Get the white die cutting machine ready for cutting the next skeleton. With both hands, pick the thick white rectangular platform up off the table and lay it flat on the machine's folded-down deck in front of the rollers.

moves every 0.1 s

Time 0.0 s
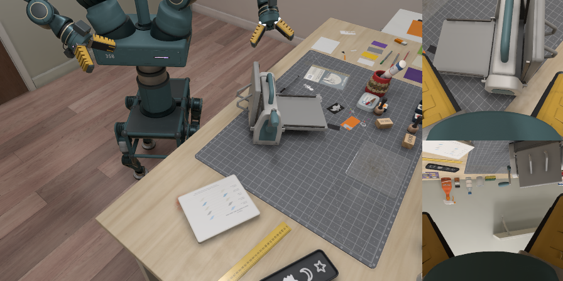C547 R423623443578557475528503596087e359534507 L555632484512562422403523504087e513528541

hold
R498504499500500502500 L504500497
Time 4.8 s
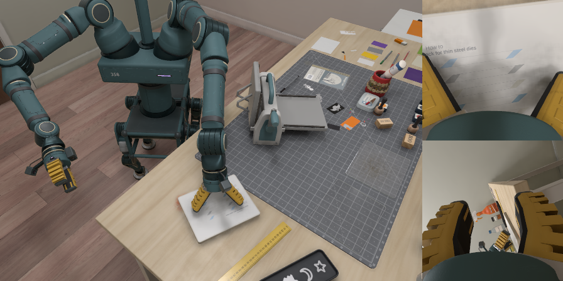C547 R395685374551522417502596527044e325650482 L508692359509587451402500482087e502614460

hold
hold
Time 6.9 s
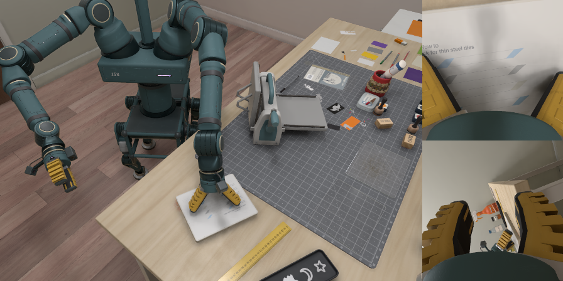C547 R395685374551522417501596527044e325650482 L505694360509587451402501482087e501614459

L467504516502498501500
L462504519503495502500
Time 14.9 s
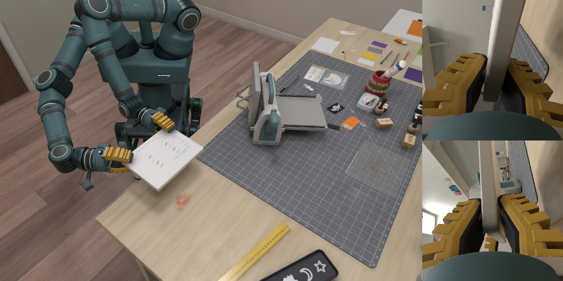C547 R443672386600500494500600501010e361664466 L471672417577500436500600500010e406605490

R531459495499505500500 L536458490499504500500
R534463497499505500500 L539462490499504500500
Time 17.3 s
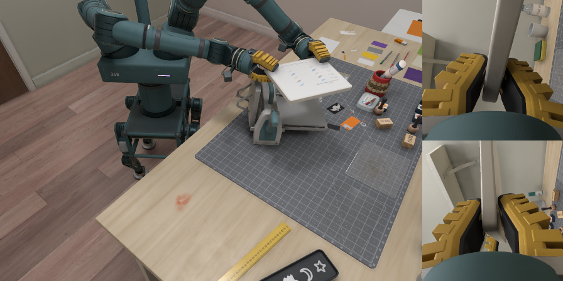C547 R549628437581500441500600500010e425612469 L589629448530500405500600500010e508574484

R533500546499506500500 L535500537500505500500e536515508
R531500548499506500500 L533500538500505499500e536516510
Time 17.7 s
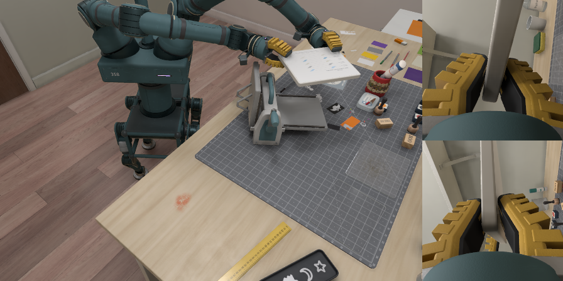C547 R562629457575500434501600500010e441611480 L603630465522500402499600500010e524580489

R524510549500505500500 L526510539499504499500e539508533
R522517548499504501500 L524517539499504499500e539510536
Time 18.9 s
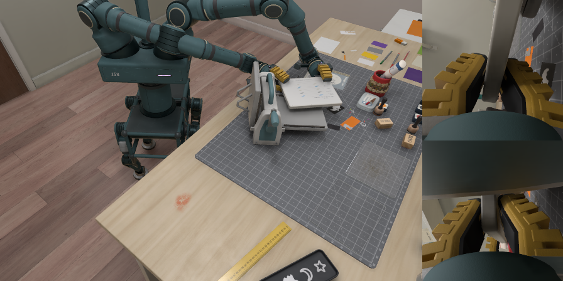C547 R573676485567499426501600500010e465640505 L614677488511500401500600500010e559610517

R499515500 L499515498
R499506501 L499506499
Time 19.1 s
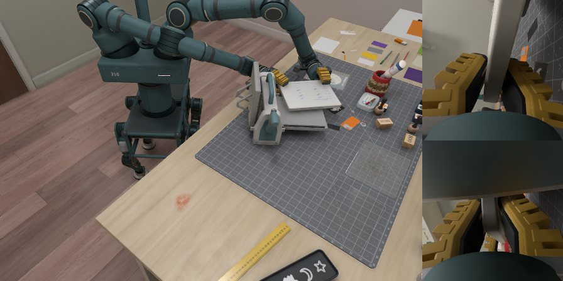C547 R573679485567499426500600499010e465643506 L614679488511499401500600499010e559613517

hold
R500501500
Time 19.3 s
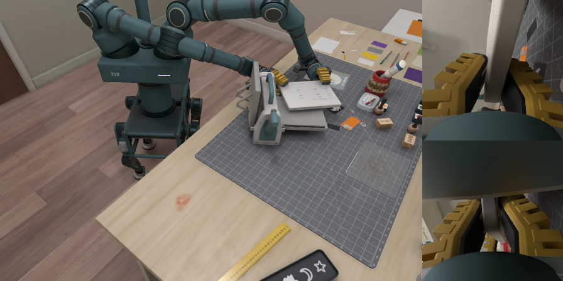C547 R573679485568499426500600499010e465643506 L614679488511499401500600499010e559613517

L500502499
hold
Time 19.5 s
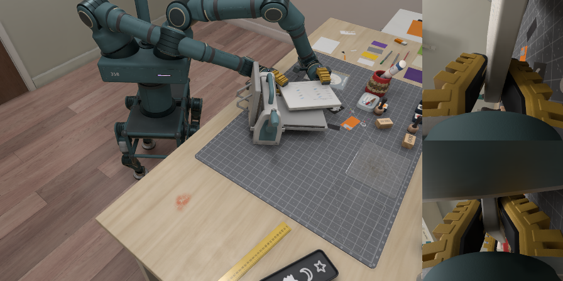C547 R573679485568499426500600499010e465643506 L614679488511499401500600499010e559613517

R500500500501500500524
hold
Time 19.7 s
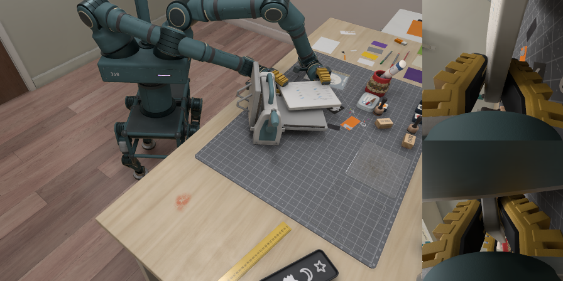C547 R573679485568500426499600499011e465643506 L614679488511499401500600499010e559613517

R500500500
L500501499500500500500
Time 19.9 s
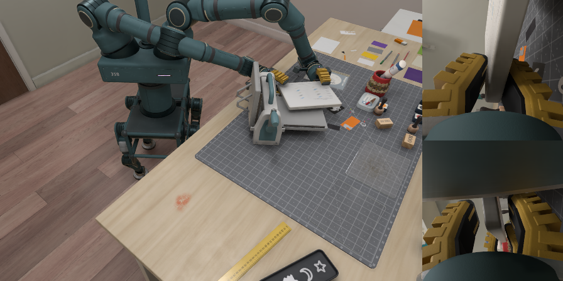C547 R573679485568500426500600499032e465643506 L614680488512500401500600500010e559614517

L500500499
R499500501 L500500495500501500500
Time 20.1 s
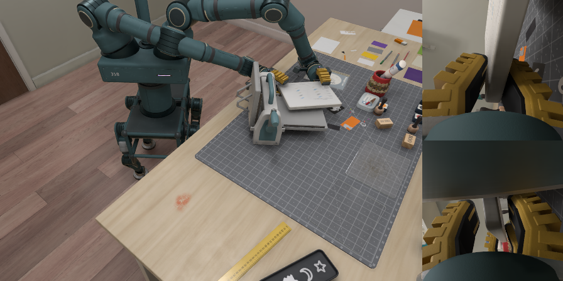C547 R573679485568500426500600500032e465643506 L614680488511499401500600499010e559614517

R497500503 L500499490500503500500
R496500504 L499499481500506500500
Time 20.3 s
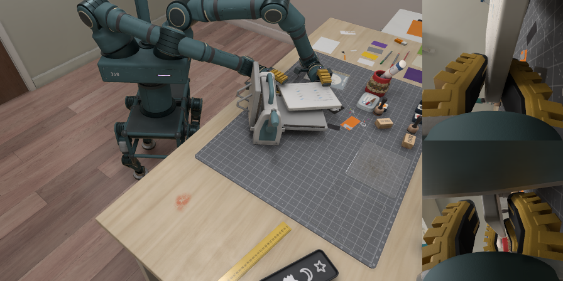C547 R572679486568500426500600500032e465642506 L614679485508499400500600499010e559614517

R495500505 L499499475500507500500
R493500507 L499499471500508500500
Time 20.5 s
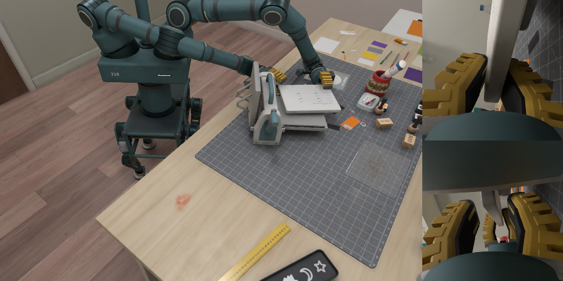C547 R571679487568500426500600500032e464642505 L614679479502499400500600499010e559615515

R492500508 L498500471501507500500
R492500508 L497501471501506500500
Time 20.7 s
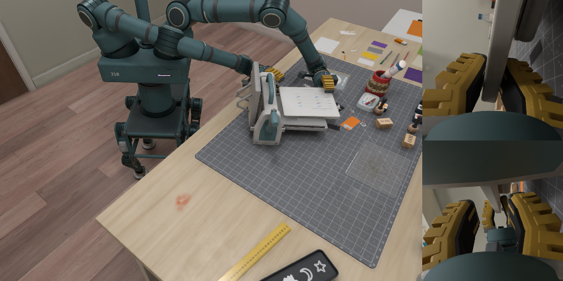C547 R569679489568500426500600500032e464641504 L613679473497500400500600500010e559617513

R492500509 L496501473500504500500
R492500509 L496500478
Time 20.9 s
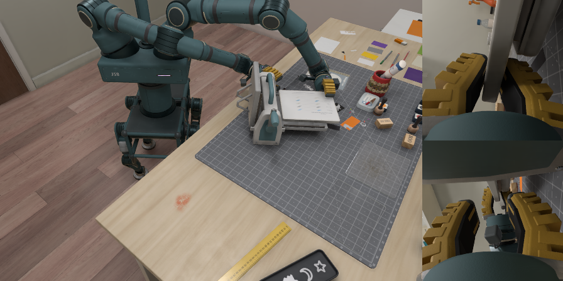C547 R567679491568500426500600500032e463640503 L613679467494500400500600500010e558618511

R492500508 L496501483
R495500505 L498503491
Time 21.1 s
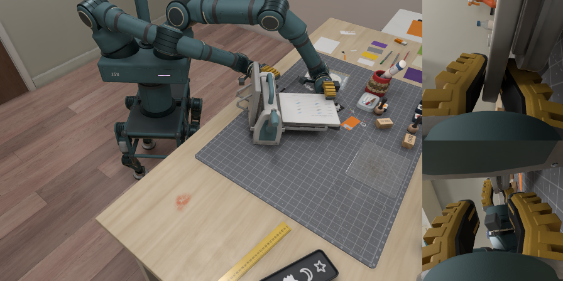C547 R565679493568500426500600500032e463639502 L612679464494500400500600500010e557618509

R498500503 L499506497
L501505500
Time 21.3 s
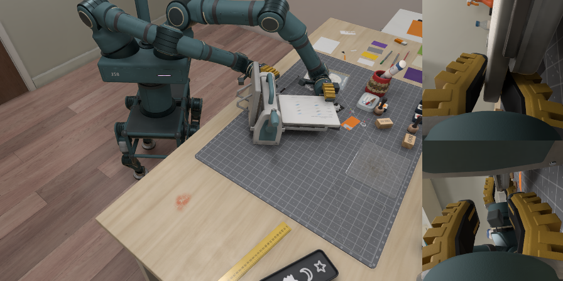C547 R565679493568500426500600500032e463639502 L612681464494499400500600499010e557619509

L500503500
R500501500
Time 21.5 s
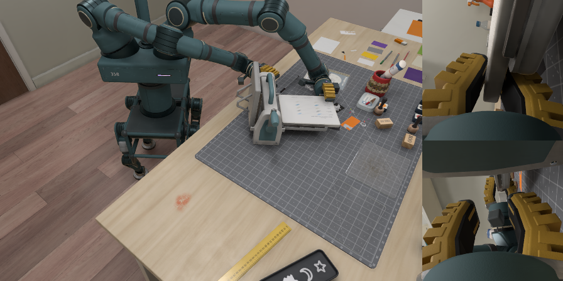C547 R565679493568500426500600500032e463639502 L612681464494499400500600499010e557619509

hold
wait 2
L500500500500500500500
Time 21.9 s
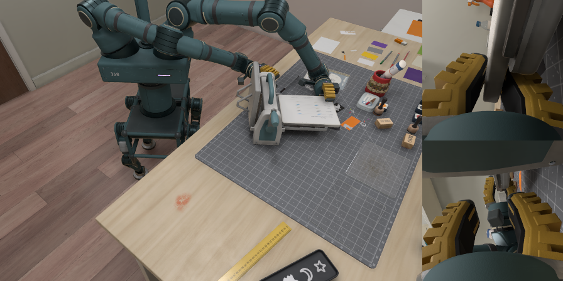C547 R565679493568500426500600500032e463639502 L612681464494499400500600499010e557619509

hold
hold
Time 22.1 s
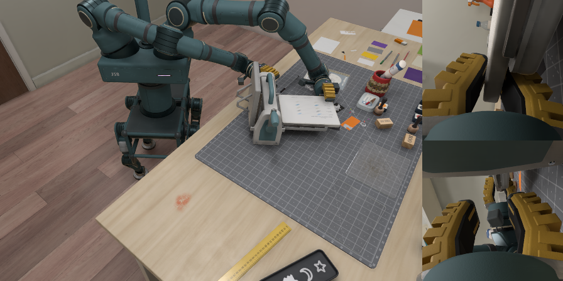C547 R565679493568500426500600500032e463639502 L612681464494499400500600499010e557619509

hold
L500501500500500500528
hold
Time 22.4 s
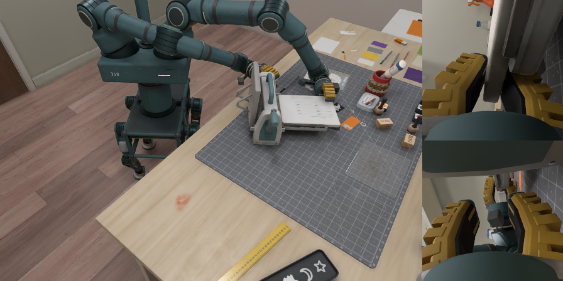C547 R565679493568500426500600500032e463639502 L612681464494499400500600499010e557619509

hold
hold
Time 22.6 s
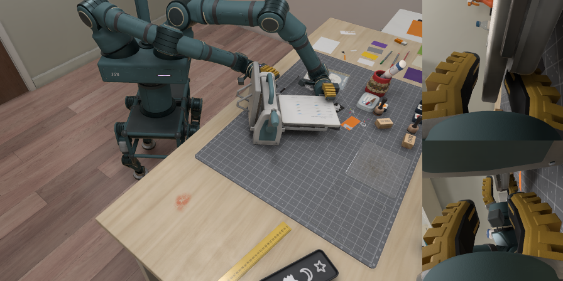C547 R565679493568500426500600500032e463639502 L612681463494499400500600499035e557619509

hold
hold
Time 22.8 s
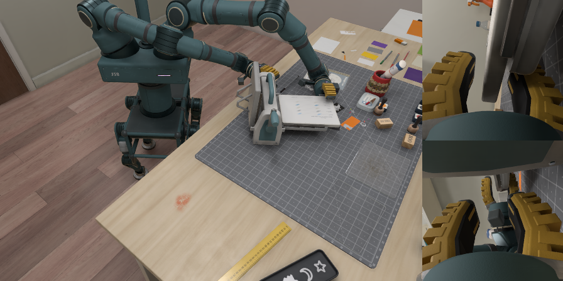C547 R565679493568500426500600500032e463639502 L612681464494499400500600499036e557619509

R500499501 L501500502
R500495502 L501501506
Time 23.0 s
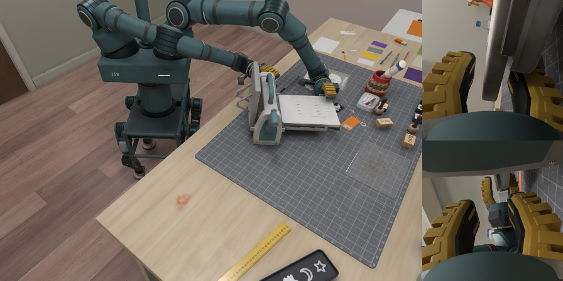C547 R565679493568500426500600500032e463639502 L612681464494499400500600499036e558619509

R499490505 L501502513501500500500
R498483508 L501501523
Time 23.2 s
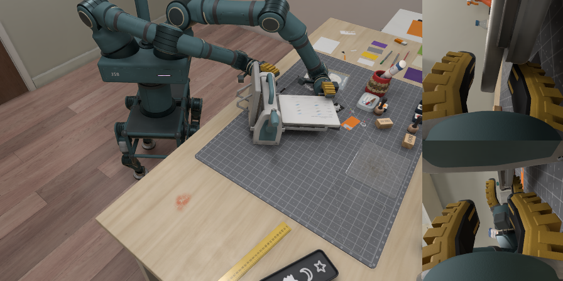C547 R565676495568500426500600500032e463638502 L612681467494500400500600500036e558619510

R498479510 L502499530
R498475511 L502495533
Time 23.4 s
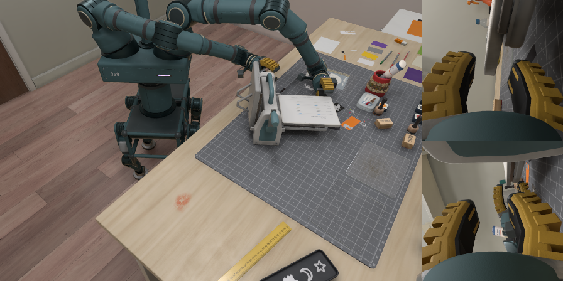C547 R564672496568500426500600500032e463635501 L612681473494500400500600500036e559619513

R498478511 L502490530e506492518
R498483508 L502484522e504486518
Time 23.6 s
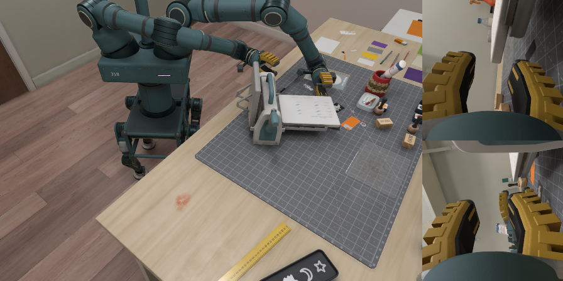C547 R564667499568500426500600500032e462631501 L613678481494500400500600500036e560617516

R499489506 L501482514
R500494503 L500485508
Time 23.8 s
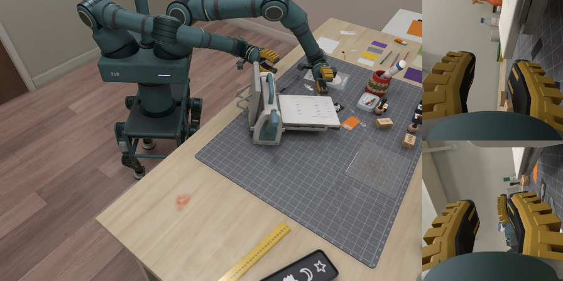C547 R564664500568500426500600500032e462630501 L613674483494500400500600500036e560613519

R500497501 L500490504
hold
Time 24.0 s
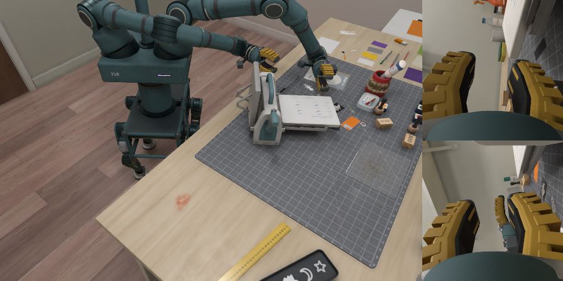C547 R564664500568500426500600500032e462629501 L613673484494500400500600500036e560611519

R500500500
hold
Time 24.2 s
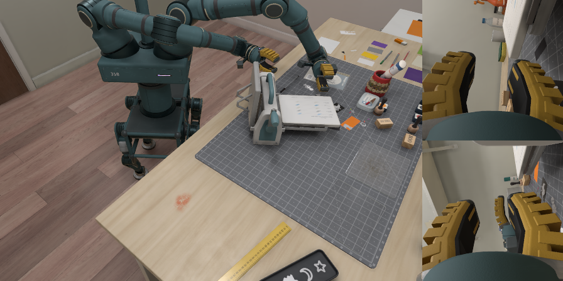C547 R564664500568500426500600500032e462629501 L613673484494500400500600500036e560611519

hold
hold
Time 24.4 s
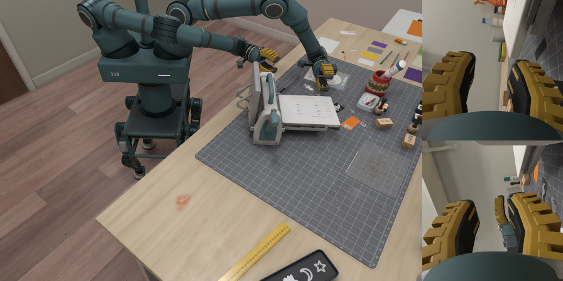C547 R564664500568500426500600500032e462629501 L613673484494500400500600500036e560611519

hold
hold
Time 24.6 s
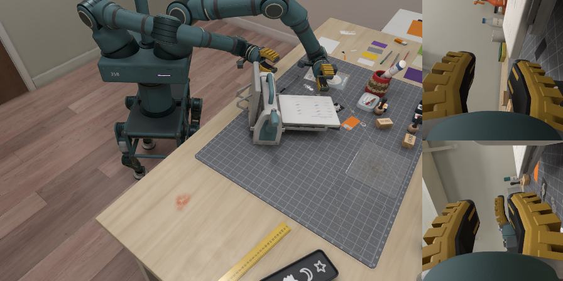C547 R564664500568500426500600500032e462629501 L613673484494500400500600500036e560611519

hold
hold
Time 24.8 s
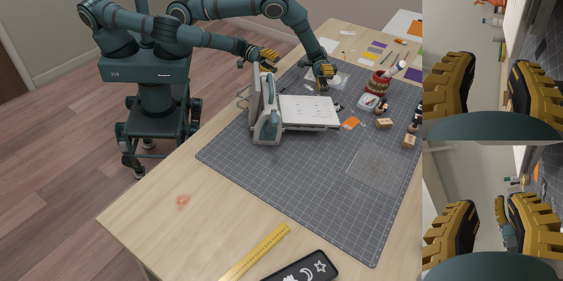C547 R564664500568500426500600500032e462629501 L613673484494500400500600500036e560611519

done
